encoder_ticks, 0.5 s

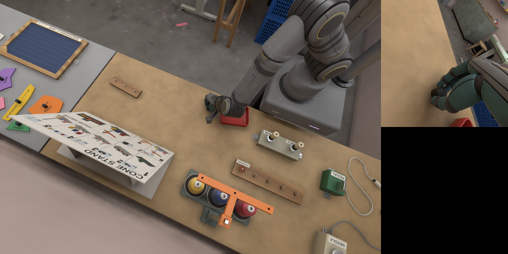R joints 53 37 11 125 110 -47 -26, 226 -293 16, 0 0 -100, -71 -70 0, 15, tips 13 25 104, 18 53 105, 3 53 105. Torso joints 575. Base. Camera 620 -254 761, -35 -10 -93, -40 92 5
2653,2467,2177,3470,3296,1511,1752,15,13,25,104,18,53,105,3,53,105,575,0,0,2048

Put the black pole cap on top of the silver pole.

2654,2396,2206,3498,3332,1492,1698,1,13,34,102,18,46,103,4,50,104,575,0,0,2048
